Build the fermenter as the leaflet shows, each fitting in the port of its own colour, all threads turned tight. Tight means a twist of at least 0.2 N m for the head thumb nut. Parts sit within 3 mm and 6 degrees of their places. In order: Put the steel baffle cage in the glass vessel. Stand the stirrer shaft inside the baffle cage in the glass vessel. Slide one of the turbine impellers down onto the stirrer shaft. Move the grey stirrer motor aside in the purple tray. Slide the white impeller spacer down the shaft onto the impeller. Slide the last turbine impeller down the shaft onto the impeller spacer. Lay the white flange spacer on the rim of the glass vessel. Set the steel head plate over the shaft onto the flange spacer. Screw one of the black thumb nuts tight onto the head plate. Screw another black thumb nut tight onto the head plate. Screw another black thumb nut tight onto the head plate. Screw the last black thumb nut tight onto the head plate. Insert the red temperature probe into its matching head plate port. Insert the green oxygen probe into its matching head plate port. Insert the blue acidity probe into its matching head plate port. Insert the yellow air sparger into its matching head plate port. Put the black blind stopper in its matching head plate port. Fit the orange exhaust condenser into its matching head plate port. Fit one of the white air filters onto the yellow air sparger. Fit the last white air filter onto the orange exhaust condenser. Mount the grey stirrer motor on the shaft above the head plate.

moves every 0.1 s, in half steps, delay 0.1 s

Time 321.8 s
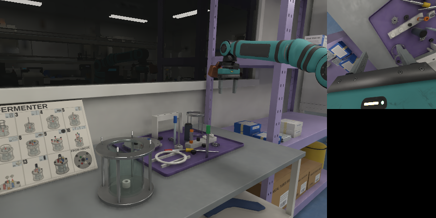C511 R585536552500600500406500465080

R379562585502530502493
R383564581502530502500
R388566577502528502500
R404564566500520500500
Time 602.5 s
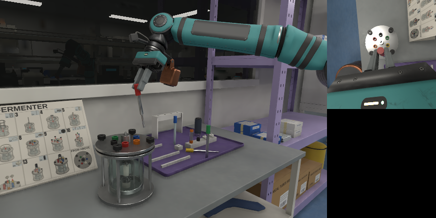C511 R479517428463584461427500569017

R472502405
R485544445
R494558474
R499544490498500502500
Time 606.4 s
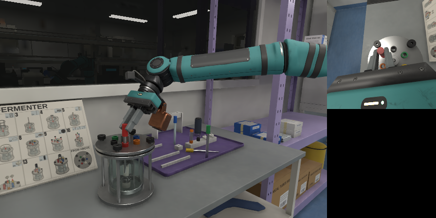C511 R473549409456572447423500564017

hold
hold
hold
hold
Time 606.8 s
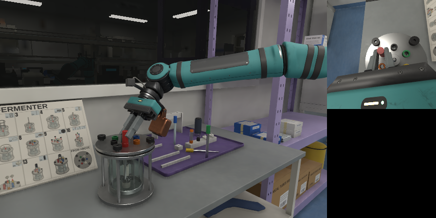C511 R474552409456573447423500564017

R502496500500500500510
hold
hold
hold
R508486504
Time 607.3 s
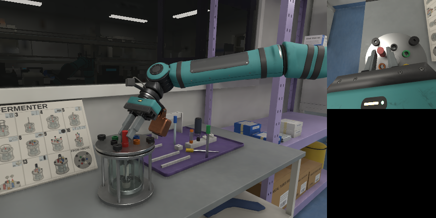C511 R473552409456573447423500564027

R517464513500498500500
R540448534504492498500
R572442564510482493500
R601454590517468489500
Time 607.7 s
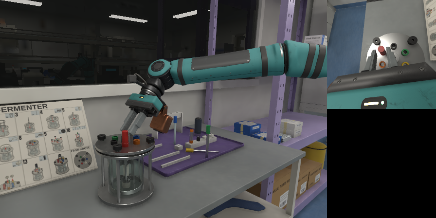C511 R476549411457573447422500563027

R621470609525456485500
R629486617531446482503
R633500622535440482500
R634506624539438484500
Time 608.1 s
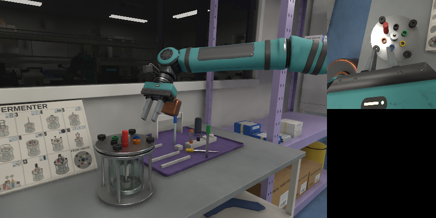C511 R493543427473582449411499546029

R634510626539438488500
R634508626542438492503
R632510629542438494500
R630510629542438498500
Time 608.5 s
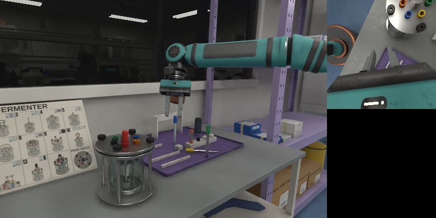C511 R513544447493592462401498513033

R628512629542440502500
R624516629540440504503
R622518625539442508500
R611524616532450506500
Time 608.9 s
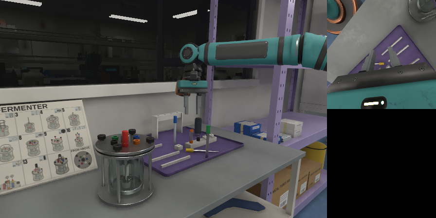C511 R533547468502599483402498479036

R596530597524464507500
R572534574516478503500
R547536549
R528530526
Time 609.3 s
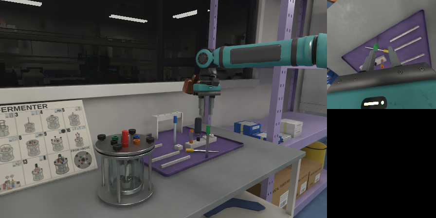C511 R549551485500600498410499457036

R513518513504498500500
hold
R504500500
hold
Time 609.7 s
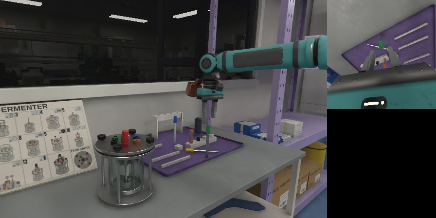C511 R552555488500600500411500455036

hold
R502520498
R502542498
R502562498
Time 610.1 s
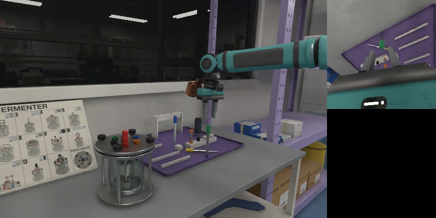C511 R552556488500600500411500455036

R500568498
R502560498
R502546498
R502526498
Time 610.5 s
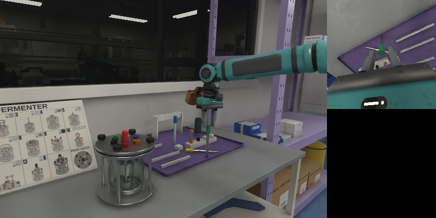C511 R552566488500600500411500455036

hold
hold
hold
hold
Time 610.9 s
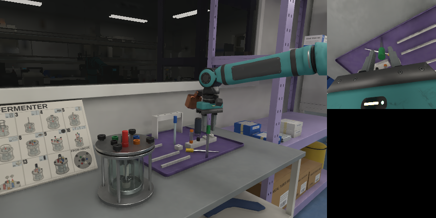C511 R552570488500600500411500455036

R502498500500500500464
hold
hold
hold
R494486492
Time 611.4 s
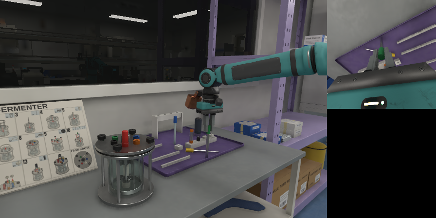C511 R552570488500600500411500455017

R481464483
R458440466
R431420448
R408410431
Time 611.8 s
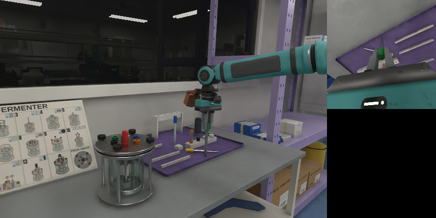C511 R550566486500600500411501455017

R391408418
R385410413
R380414409498500502500
R378416409
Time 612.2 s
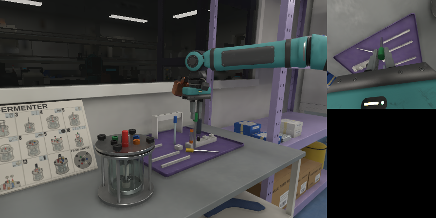C511 R533552474501600501411501455017

R378418409
R378418409
R378418409
R378418407
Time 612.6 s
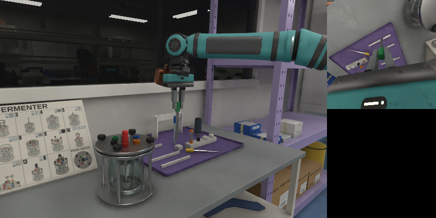C511 R513538460500600501411500455017

R378420407
R378420407
R378424409
R376430407
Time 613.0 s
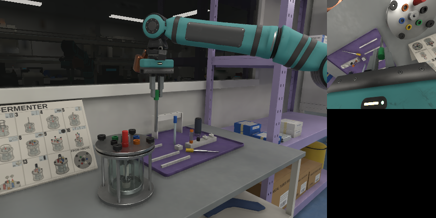C511 R493526445500600501411500455017

R376442407
R385464413
R401496426
R429520446
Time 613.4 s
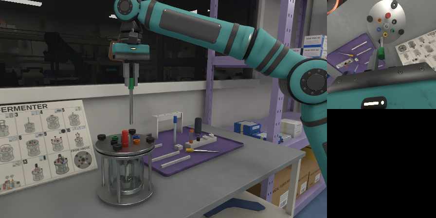C511 R473516430500600501411500455017

R458534466
R481530483
hold
R500508498
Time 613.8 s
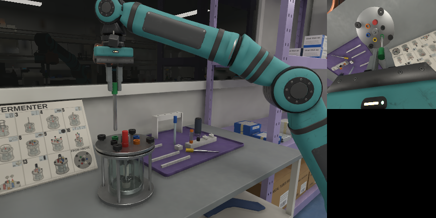C511 R463520423500600500411500455017

R502500500
hold
hold
R504498500
R504502500
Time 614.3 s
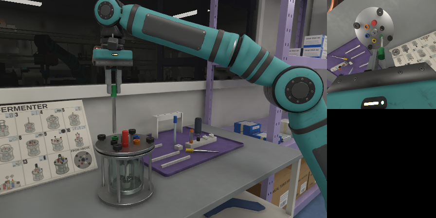C511 R463522423500600500411500455017

R504506500
R504508500
R504510500
R504510500
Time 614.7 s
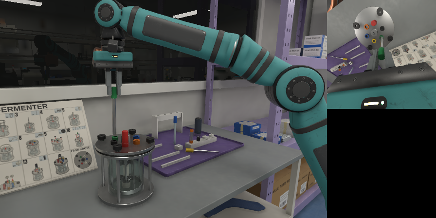C511 R463523423500600500411500455017

R504510500
R504510500
R504510500
hold
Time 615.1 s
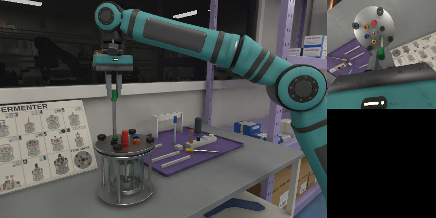C511 R463525423500600500411500455017

R502502500
hold
hold
R502518500
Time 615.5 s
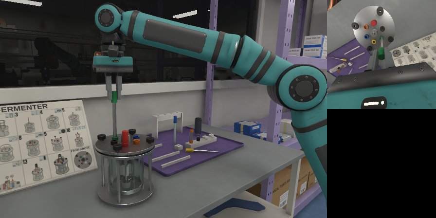C511 R463526423500600500411500455017

R504540500500502502500
R504562500
R504574500
R502580500
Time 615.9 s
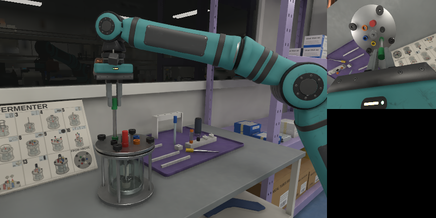C511 R463533423500600500410500456017

R502582500
R502580500
R504574500
R504560500
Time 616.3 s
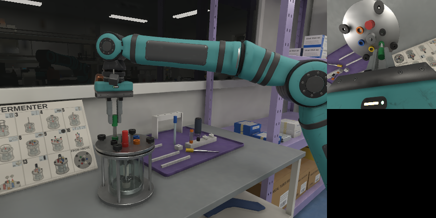C511 R463547423500600500410500456017

R504542500
R504522500
hold
R502500500
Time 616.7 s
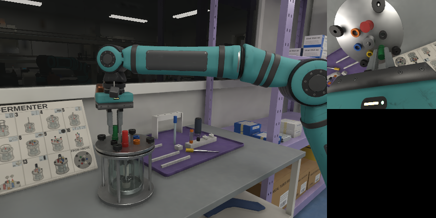C511 R463554423499600500410500456017

hold
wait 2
R502498500500500500510
R502498500500500500508
hold
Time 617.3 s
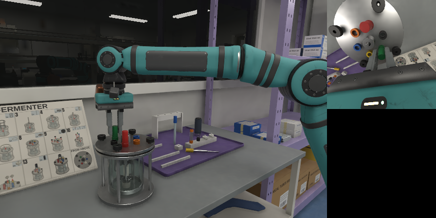C511 R463555423500600500410500456027

hold
R504492500
R504468500
R504438502
R511402515
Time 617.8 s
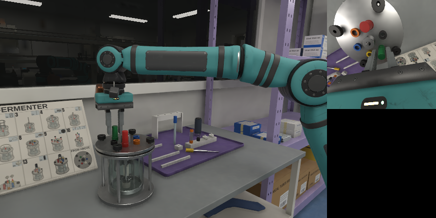C511 R463554423500600500410500456025

R522382537
R541392576500506500500
R559420611500512500500
R572458636500520500500
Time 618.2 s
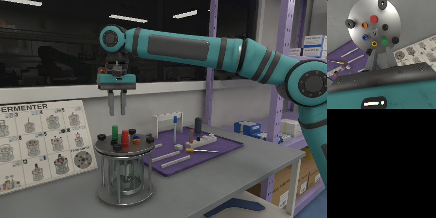C511 R466538428499600500410500457025

R577484648500524500503
R579502650500526500500
R579514652502528498500
R579522652502528498500
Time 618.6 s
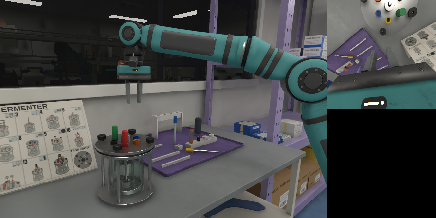C511 R477533451499600500405499468028

R579524652502528500503
R579524652502528500500
R581524652502528500500
R579526652500528500500
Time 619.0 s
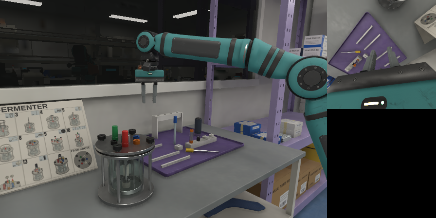C511 R489537475500600500401500483031

R579526652500526500504
R579528652502526500500
R579530650502526500500
R577534646502526500500
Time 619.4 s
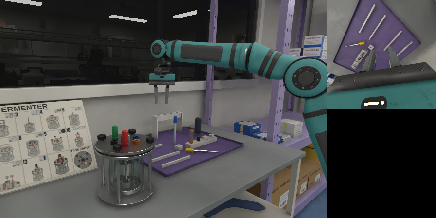C511 R501542500499600499400499498035

R572538642502524500500
R563542625502518500500
R554544603502512498500
R540542570
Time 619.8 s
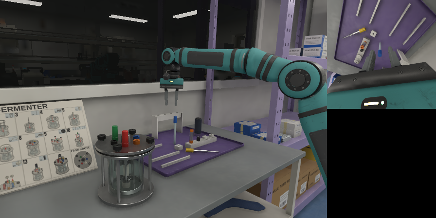C511 R512548523499600500401499512035

R525538545
R513526521500502500500
hold
hold
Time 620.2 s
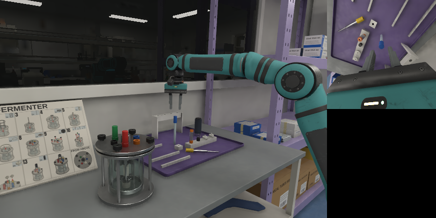C511 R517555533500600500401500514035

hold
hold
R500518498
R500540498
R500560498
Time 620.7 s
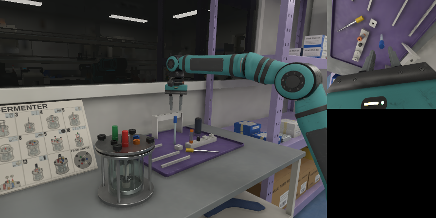C511 R518556533500600500401500515035

R502568498
R502558498
R502544498
R502526498
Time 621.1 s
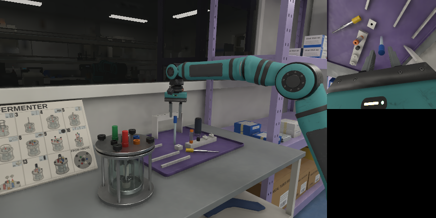C511 R517566533500600500401500515035

hold
hold
hold
hold
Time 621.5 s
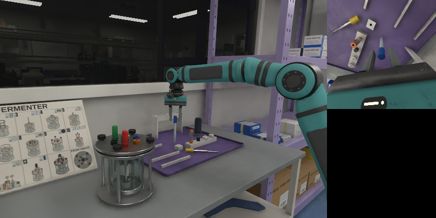C511 R517570533500600500401500515035

R502496500502500500465
hold
hold
hold
R502498498
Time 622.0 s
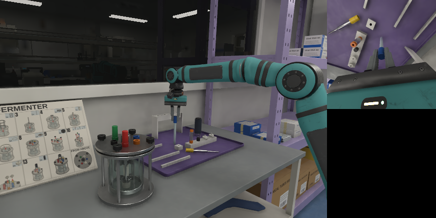C511 R517570533500600501401500515017

hold
R499486490
R493466476
R483444449
R471428414
R461420384
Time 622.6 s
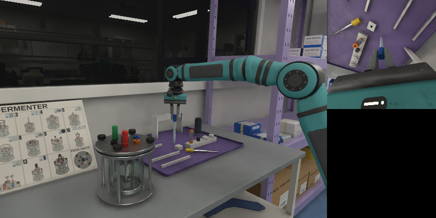C511 R516566530500600501401500515017

R456420366
R454422358
R452428357
R451428355
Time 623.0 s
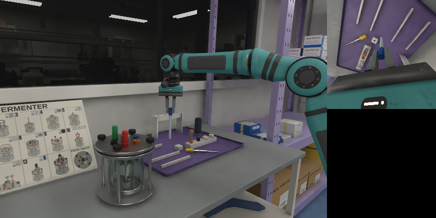C511 R509554510500600501401500515017

R451432355
R453432352
R453432352
R451432353
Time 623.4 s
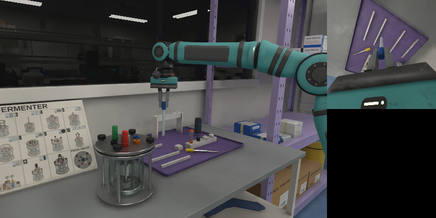C511 R501543487500600501401500515017

R451430353
R451432353496500500500
R451432353
R453436354
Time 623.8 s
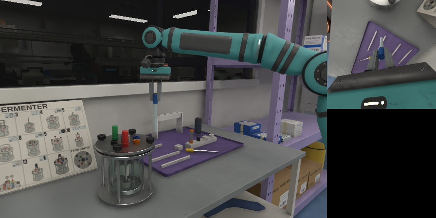C511 R493532463500600501401500515017

R453440354
R456450364
R461462378
R468480404
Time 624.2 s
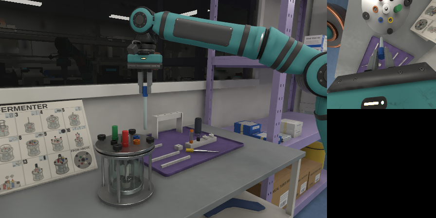C511 R485523439500600500401500515017

R478496431
R488504459
R497504480
R502502492500500502500
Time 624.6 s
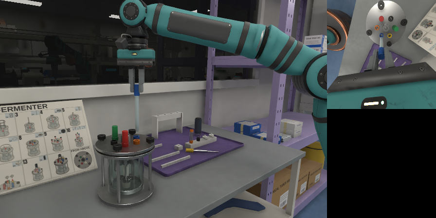C511 R480521426500600500401501515017

R502498496
hold
hold
R504498500
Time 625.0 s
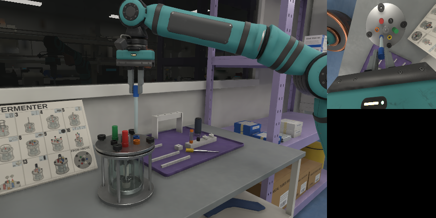C511 R480522425500600500401500515017

R504502500
R504506502
R504510502
R502510502
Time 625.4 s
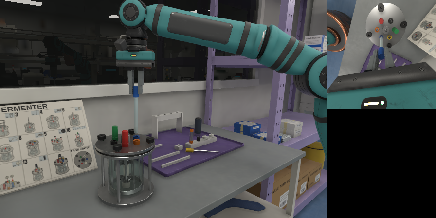C511 R480522425500600500401500515017

R502510500
R502510500
R504512500
R504510500
